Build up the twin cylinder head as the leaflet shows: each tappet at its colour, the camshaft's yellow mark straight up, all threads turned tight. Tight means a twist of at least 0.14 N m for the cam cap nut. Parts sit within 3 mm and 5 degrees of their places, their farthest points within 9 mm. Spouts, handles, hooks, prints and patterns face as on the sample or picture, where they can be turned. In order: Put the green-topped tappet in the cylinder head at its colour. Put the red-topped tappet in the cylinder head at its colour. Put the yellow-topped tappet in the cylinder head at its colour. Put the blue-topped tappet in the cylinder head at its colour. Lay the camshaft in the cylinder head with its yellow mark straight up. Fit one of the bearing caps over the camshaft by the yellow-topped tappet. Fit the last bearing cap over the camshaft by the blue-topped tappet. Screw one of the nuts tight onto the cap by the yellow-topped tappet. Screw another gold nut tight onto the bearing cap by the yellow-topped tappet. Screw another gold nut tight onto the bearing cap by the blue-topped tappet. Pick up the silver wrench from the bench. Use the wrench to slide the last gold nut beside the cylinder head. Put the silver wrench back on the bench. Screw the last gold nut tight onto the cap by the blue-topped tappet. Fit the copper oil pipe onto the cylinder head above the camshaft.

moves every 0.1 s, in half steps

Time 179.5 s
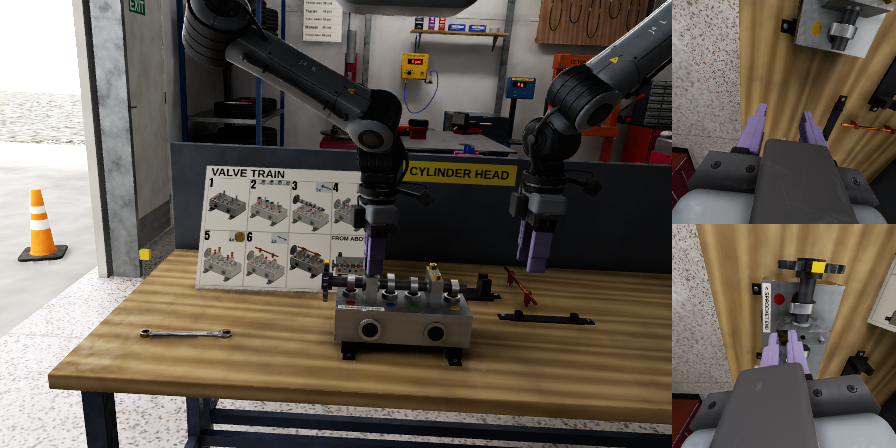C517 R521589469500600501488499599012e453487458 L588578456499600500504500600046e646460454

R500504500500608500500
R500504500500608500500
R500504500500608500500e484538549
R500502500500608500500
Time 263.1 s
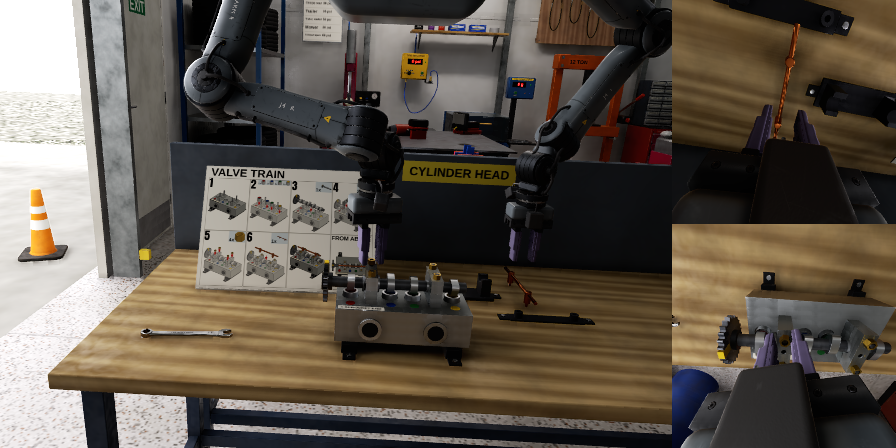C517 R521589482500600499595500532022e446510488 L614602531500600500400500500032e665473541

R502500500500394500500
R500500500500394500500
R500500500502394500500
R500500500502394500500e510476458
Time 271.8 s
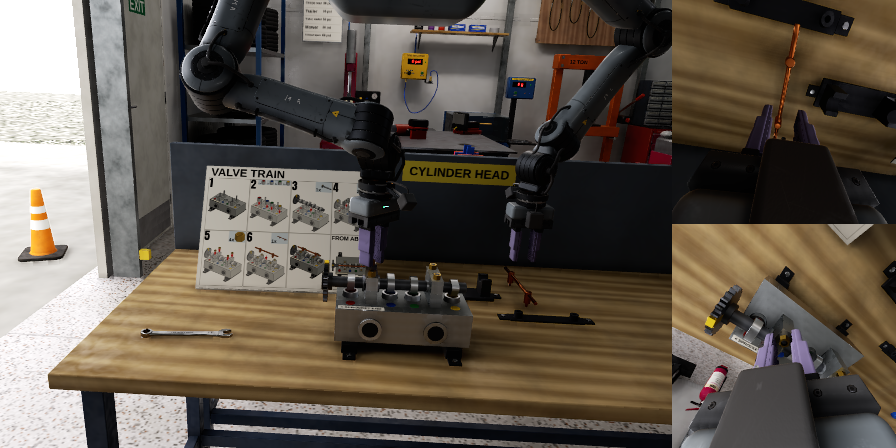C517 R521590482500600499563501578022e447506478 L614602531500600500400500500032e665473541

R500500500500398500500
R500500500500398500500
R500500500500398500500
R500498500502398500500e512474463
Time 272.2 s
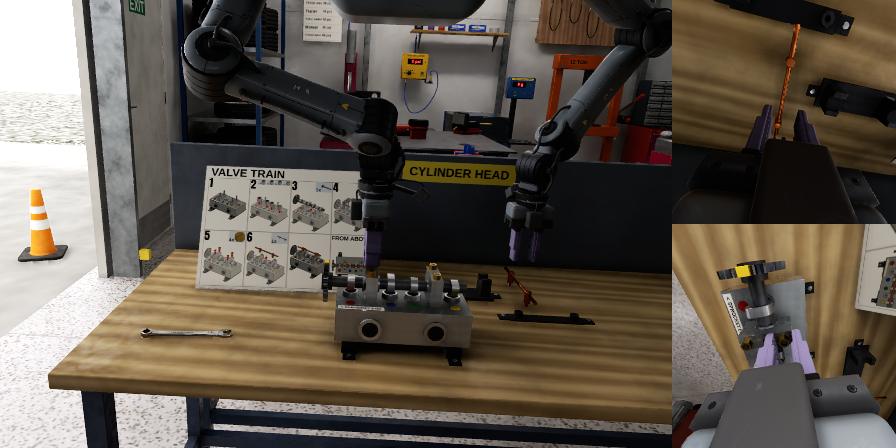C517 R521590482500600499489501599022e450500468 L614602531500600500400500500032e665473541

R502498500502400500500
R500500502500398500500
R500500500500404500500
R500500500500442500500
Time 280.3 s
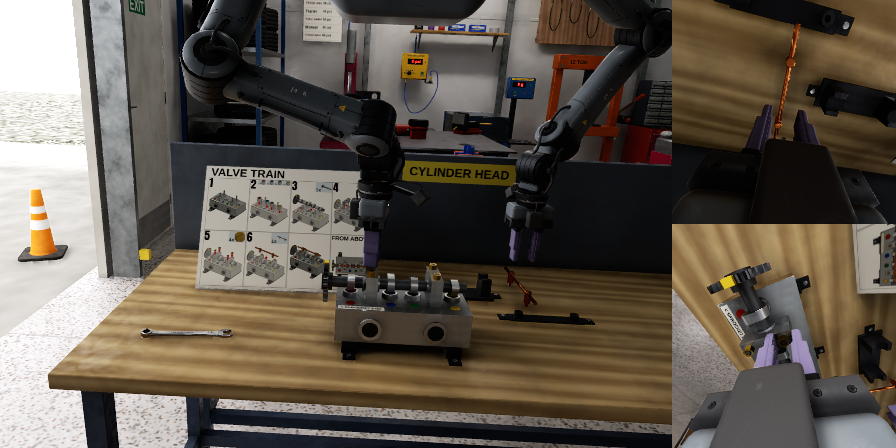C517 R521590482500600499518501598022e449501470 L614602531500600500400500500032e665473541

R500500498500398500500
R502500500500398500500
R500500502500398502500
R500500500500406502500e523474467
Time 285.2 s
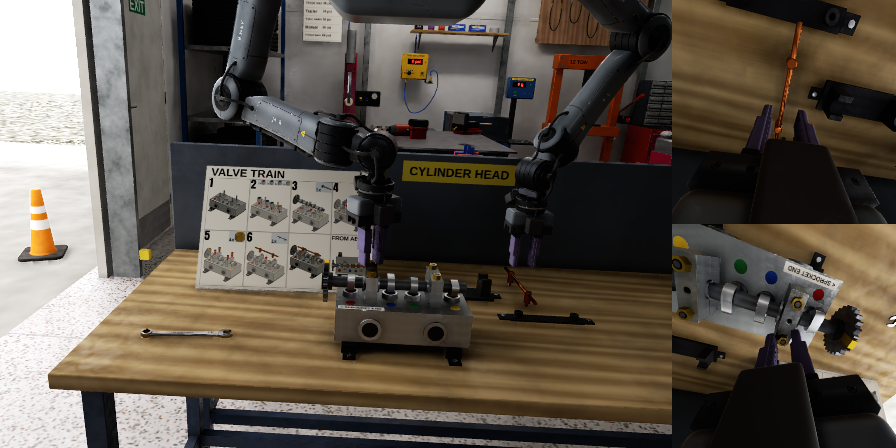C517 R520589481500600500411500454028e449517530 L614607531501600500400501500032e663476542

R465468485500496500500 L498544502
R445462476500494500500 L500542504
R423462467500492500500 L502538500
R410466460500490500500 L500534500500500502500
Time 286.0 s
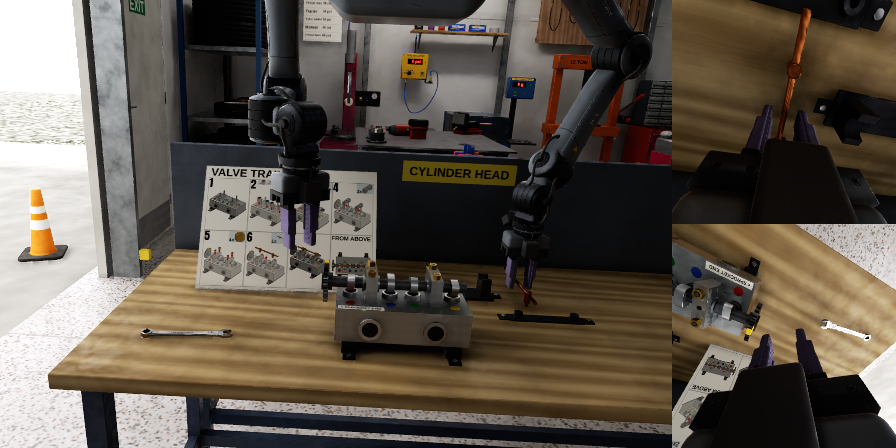C517 R484577467500600500418500443040e471514551 L614620531500600500400500500032e656485544

R408496460500490502500e567510465
R420502463500490500500e542510456 L500500500
R445504472
R469504481
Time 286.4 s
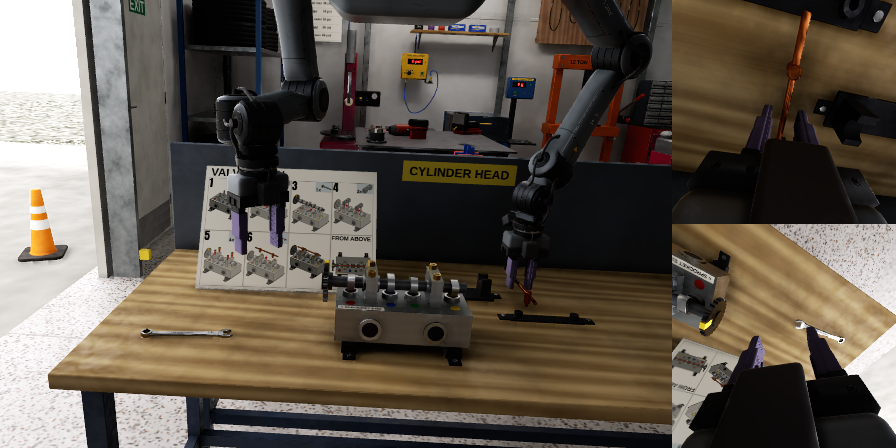C517 R469577460501600500421501439060e483516543 L614620531500600500400500500032e656485544

R488504491500498502500
hold
hold
hold
hold
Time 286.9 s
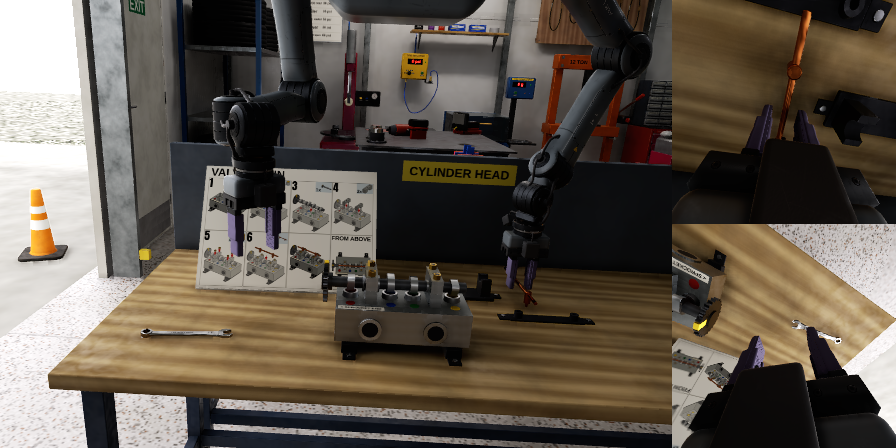C517 R468578460500600500421500438060e482516542 L614620531500600500400500500032e656485544

hold
R500500498
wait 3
L500500500500500500468
hold
hold
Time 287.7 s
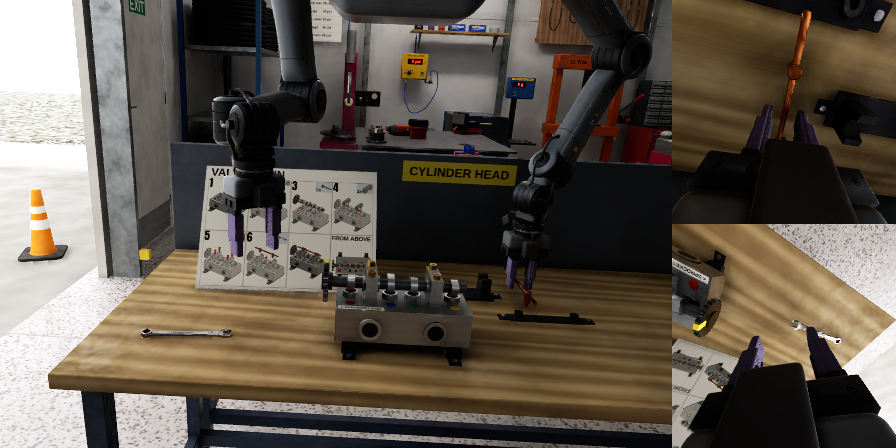C517 R468578459500600500421500438060e481517542 L614620531500600500400500500032e656485544

hold
hold
hold
hold
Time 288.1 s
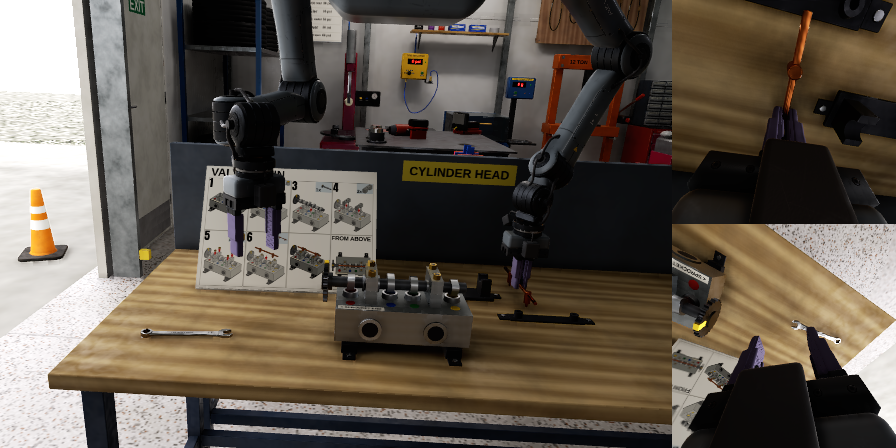C517 R468578459500600500421500438060e481517542 L614620531500600500400500500007e656485544

hold
L500496500
L500488500
L496468498500502500500
L492444494500506500500
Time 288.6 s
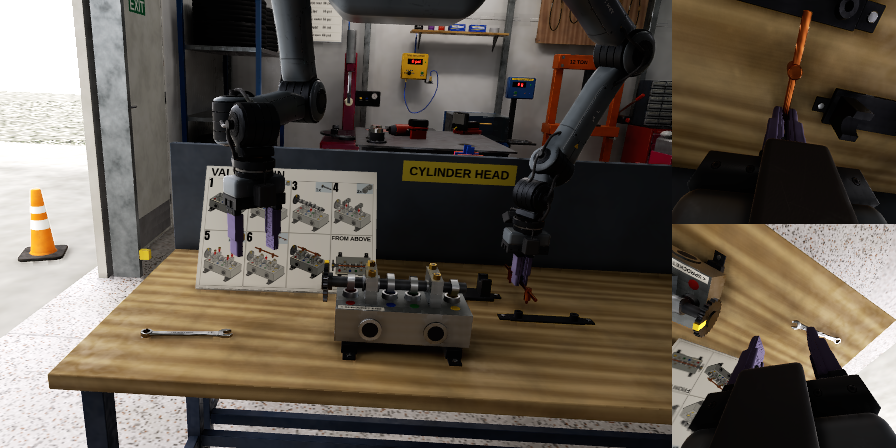C517 R468578459500600500421500438060e481517542 L614618531500600500400500501007e658483543

L481426487500512500500
L469414477500518500500
L455412468500526500500
L444420458500532500500
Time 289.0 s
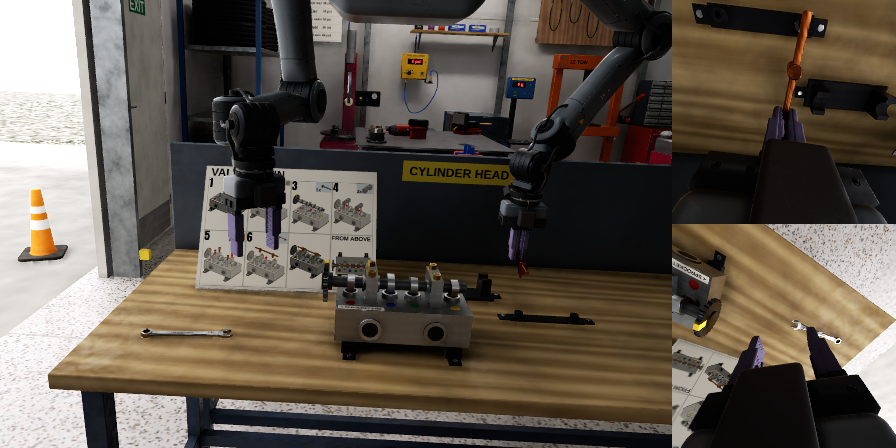C517 R468578459500600500421500438060e481517542 L607598526500600500401500515007e665474539

L436430453500538500500
L428438447500542500500e495522478
L422448445500546500500e481540481
L417458441500548500500e469554487
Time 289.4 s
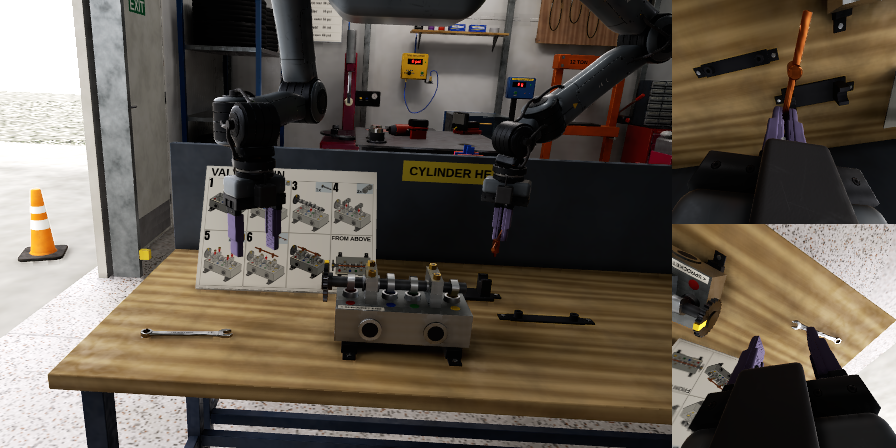C517 R468578459500600500421500438060e482517542 L592584515500600500411500545007e664478535

L413466442500548500500
L413472438500548500500
L411478436500550500500
L413484438500552500500
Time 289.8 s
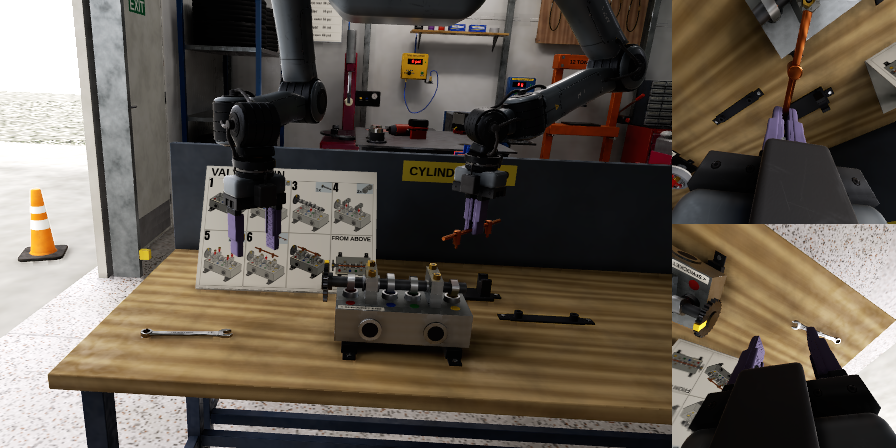C517 R468578459500600500421500438060e482517542 L575578503500600500431500572007e648496540

L413488438500552500500
L411494436500552500500
L409502436500552500500
L411508436500550500500
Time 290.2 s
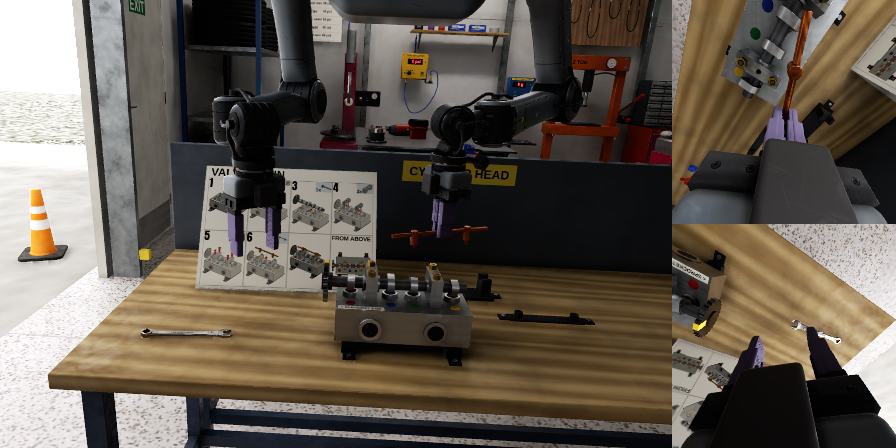C517 R468578459500600500421500438060e482517542 L553577487501600500470500595007e620512541

L419518441500546502500
L430528451500540502500
L450530464500530500500
L471524479500518500500
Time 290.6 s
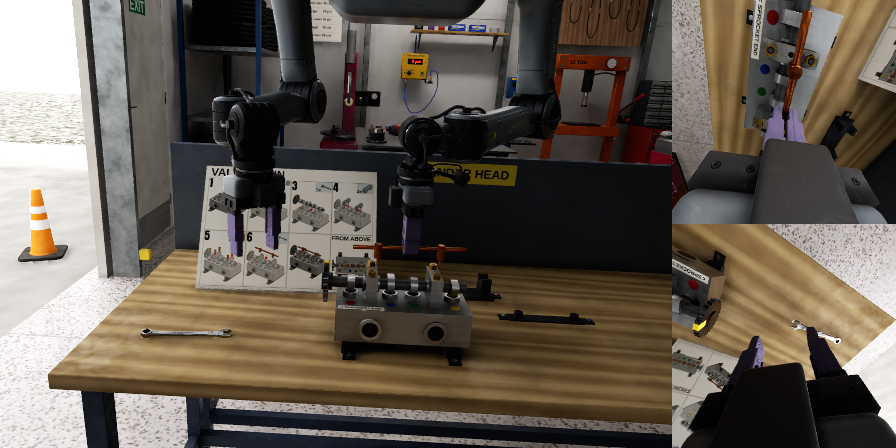C517 R468577459500600500421500438060e482517542 L538582476501600500500500600007e606519527

L488516493500508502500
hold
L500500500
hold
hold
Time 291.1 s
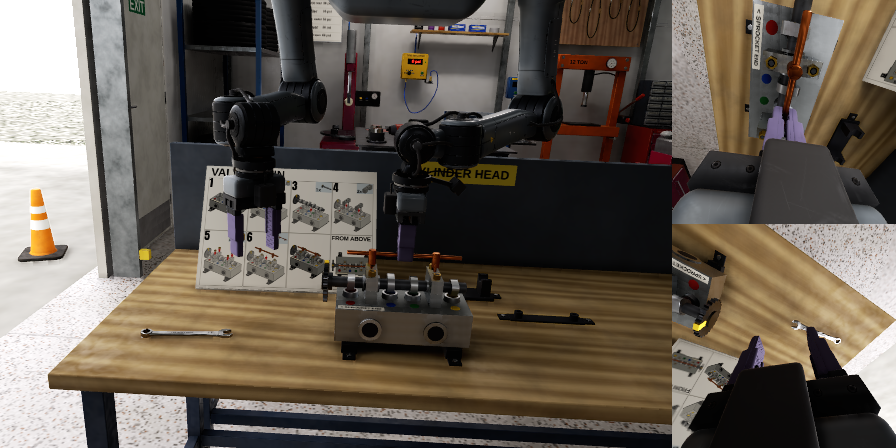C517 R468578459500600500421500438060e482517542 L536584475500600500503500600007e606519524

L500500500
L500502500
L500504500
L502504502498502498500
L502506502
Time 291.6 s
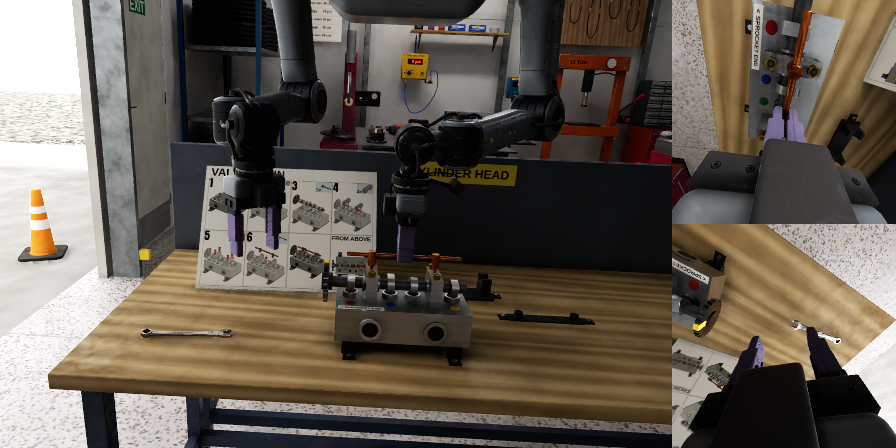C517 R468578459500600500421500438060e482517542 L536585475500600500504500600007e607519522

L502508500
L500508500
L500506502
hold
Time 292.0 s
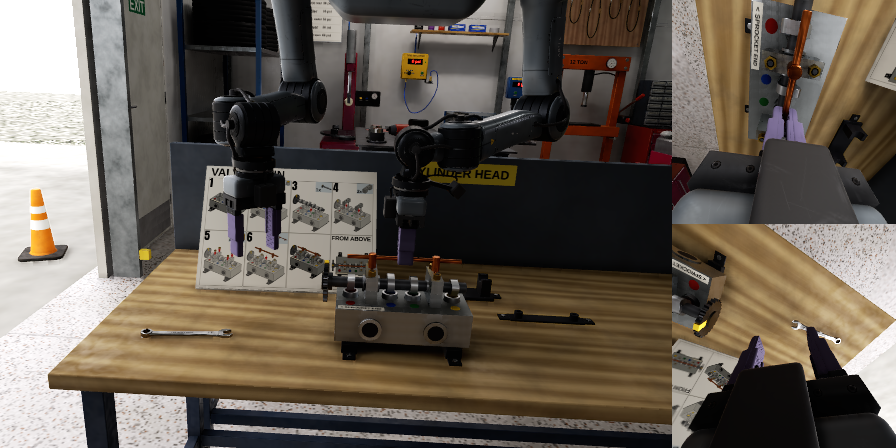C517 R468578459500600500421500438060e482517542 L536586475500600499504501600007e608519521

L500504502
hold
hold
L500506502
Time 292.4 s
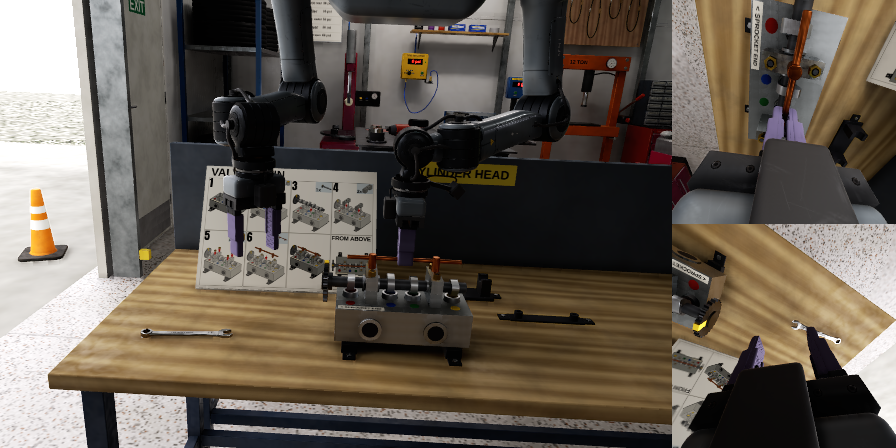C517 R468578459500600500421500438060e482517542 L536586475500600499504501600007e608519520

L500508502
L500512502
L500516502
L500516502
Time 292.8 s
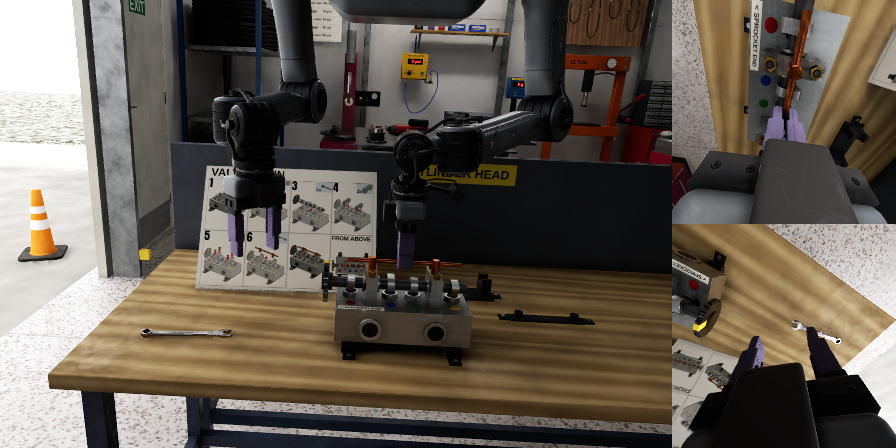C517 R468578459500600500421500438060e482517542 L536588475501600499504501600007e609519519

L500516502
hold
hold
L500516502
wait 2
L500512502
L500510502
L500508502
L500506502
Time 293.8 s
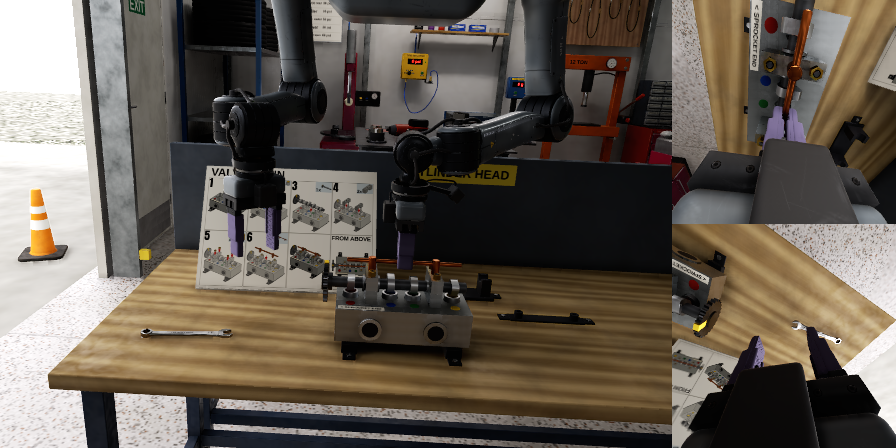C517 R468578459500600500421500438060e482517542 L536588475501600499504501600007e609519519

hold
L500506502502502500517
hold
hold
R500500500
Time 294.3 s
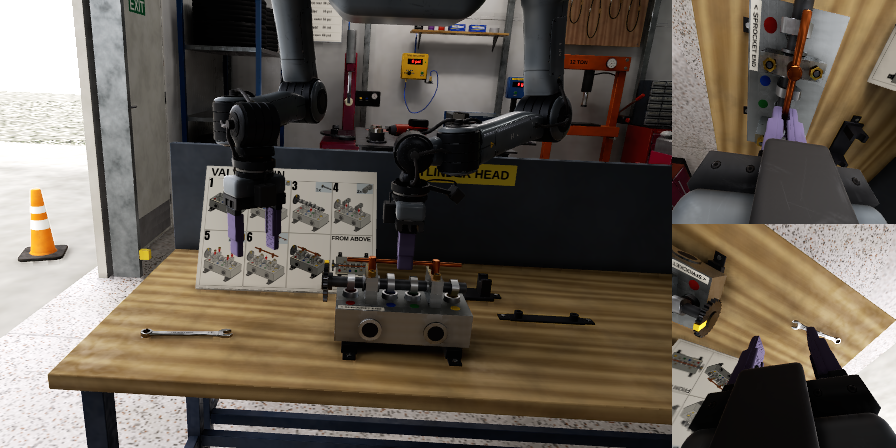C517 R468578459500600500421500438060e482517542 L536589475501600500504500600015e608519519

hold
hold
L500498500
L500490500
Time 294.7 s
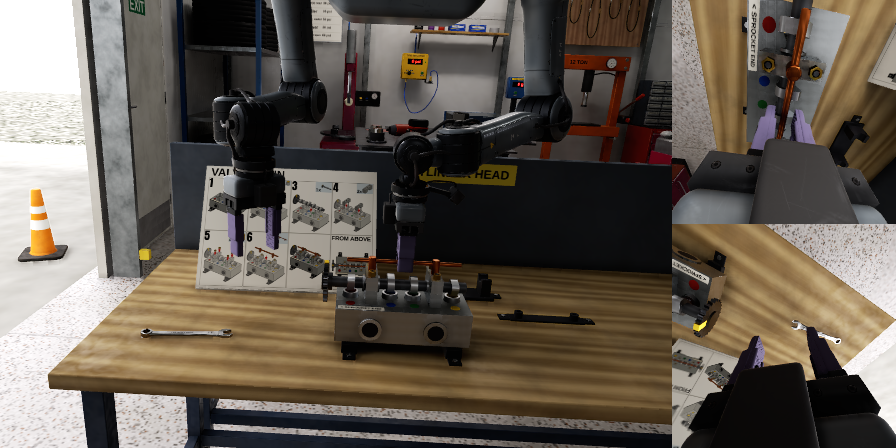C517 R468577459500600500421500438060e482517542 L536589475501600500505500600024e609519519

L504478498
L522462491
R500500500 L543454484
L569460475
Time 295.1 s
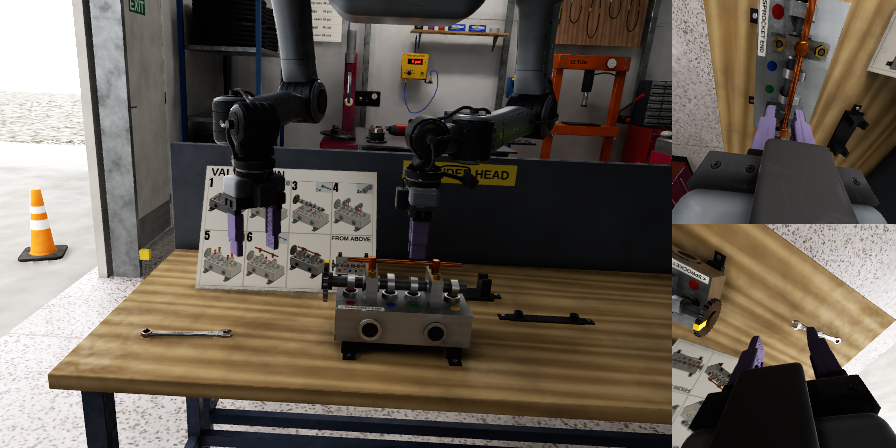C517 R468577459500600500421500438060e482517542 L543580472500600500504500600024e605518529

L589470466498500500500
L598482462
L602492460500500500536
L602496460e447496520
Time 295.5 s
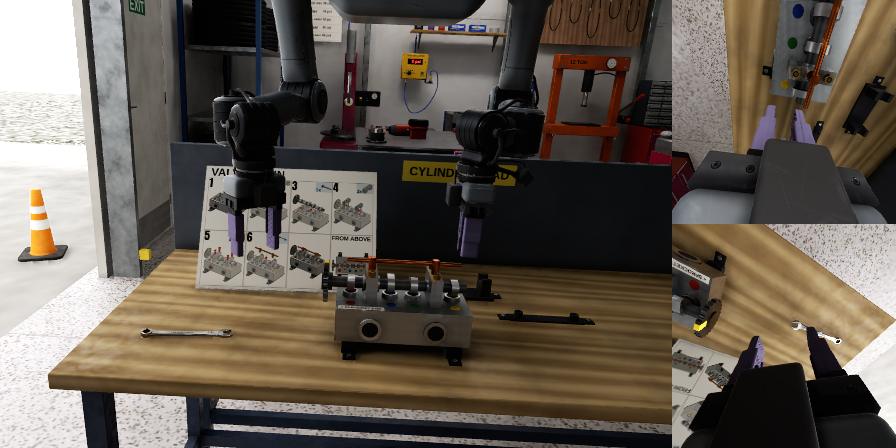C517 R468577459500600500421500438060e482517542 L565577464500600500504500600024e598516541

L600500462e448500502
L595502464e455504488
L585504466e463506480
L557502474e479506479
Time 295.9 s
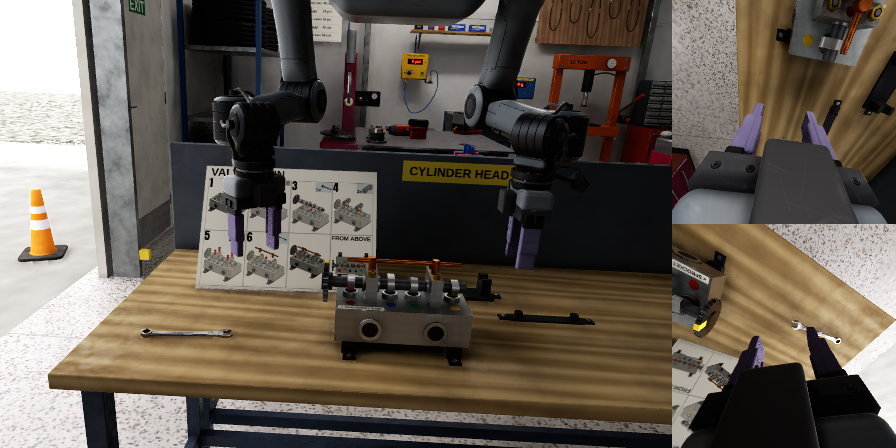C517 R468577459500600500421500438060e482517542 L585577457500600500504500600060e586516540

L531500485e493506486
L514500491e502504492
Le506502496
hold
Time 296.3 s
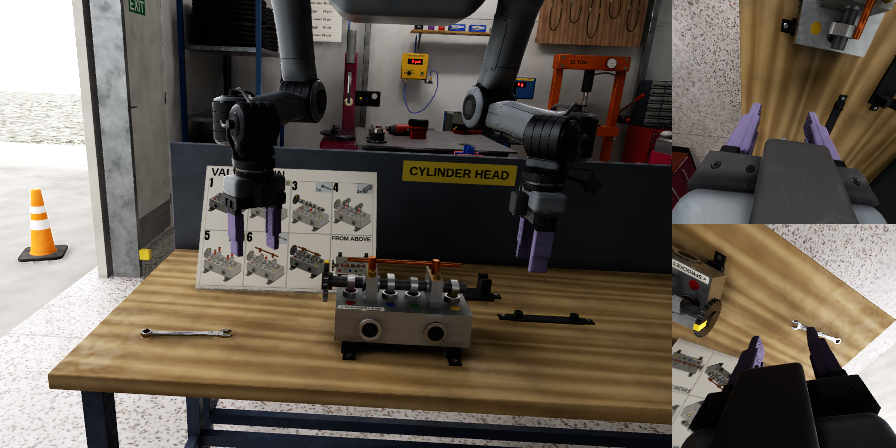C517 R468577459500600500421500438060e481517542 L588577456500600500504500600060e585516538

hold
hold
hold
hold
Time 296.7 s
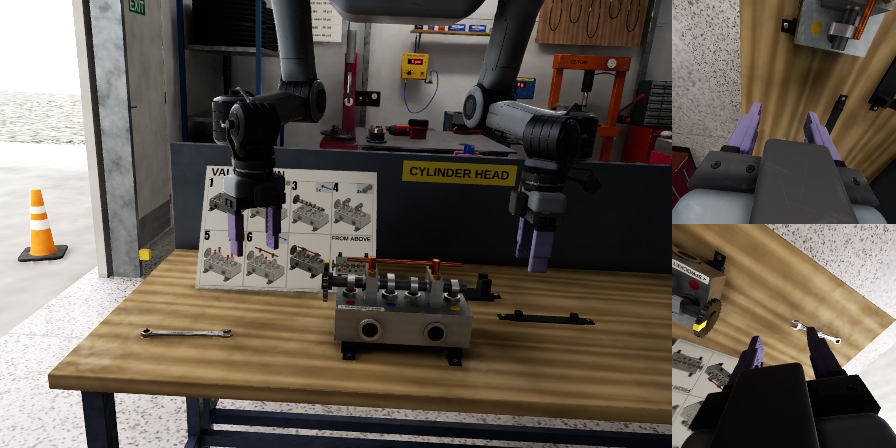C517 R468577459500600500421500438060e481516542 L588577456500600500504500600060e585516538

hold
hold
hold
hold
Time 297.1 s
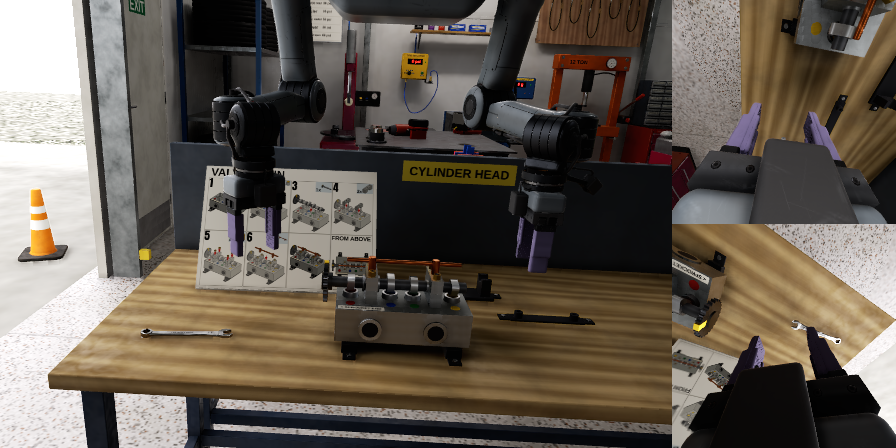C517 R468577459500600500421500438060e481516542 L588577456500600500504500600060e585516538

done
